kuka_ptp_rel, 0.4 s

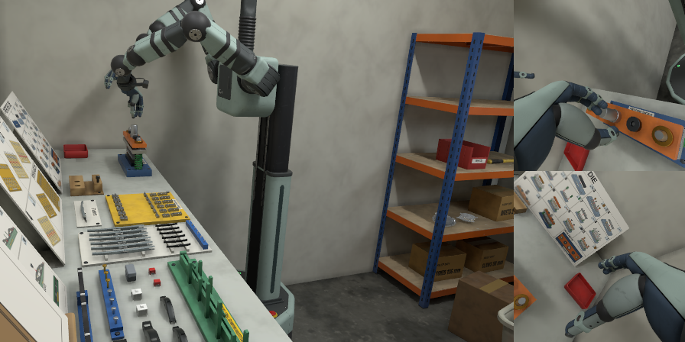R joints 165 18 13 122 18 -7 -13, 494 -198 297, 0 0 -100, 99 10 0, 81, tips 13 -11 103, 20 89 104, 5 90 105, -9 34 56. L joints 125 10 38 85 -2 -56 -99, 468 -1 217, 0 -1 -100, 51 86 -1, 29, tips 13 -20 104, 20 -62 105, 5 -62 104, -9 -34 55. Torso joints 802. Base. Camera 734 1626 470, -41 -87 -26, -91 41 8

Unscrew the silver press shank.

R: PTP_REL {A1 0.07, A2 -0.04, A3 0.05, A4 0.09, A5 0.03, A6 0.02, A7 0.08}
L: PTP_REL {A1 -9.39, A2 -17.42, A3 -3.59, A4 -23.48, A5 -9.17, A6 -23.94, A7 -15.84}
L: GRIP(39.8)
